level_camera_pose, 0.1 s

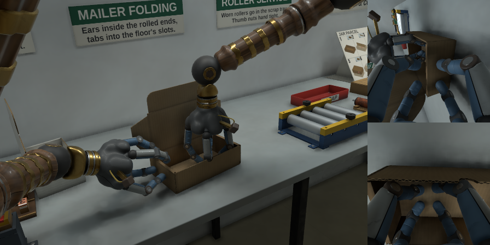R 43 461 820, -2 100 3, -99 -3 14, 33, tips 0 -26 179, 27 -6 179, 0 26 179, -26 0 179. L -105 415 724, 75 39 53, 18 65 -74, 51, tips 0 35 179, 35 0 178, 0 -35 179, -35 0 178. Base. Camera 1283, -3 38 93, 100 8 0
R511615455498600503401497514033t500500500i500500500m500500500r500500500 L474604431575539553518565426051t500500500i500500500m500500500r500500500 B500500500

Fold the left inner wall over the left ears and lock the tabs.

R511618455497600504401496515036t500496501i506504504 L473604431575540553517565426052i501500500m500499500
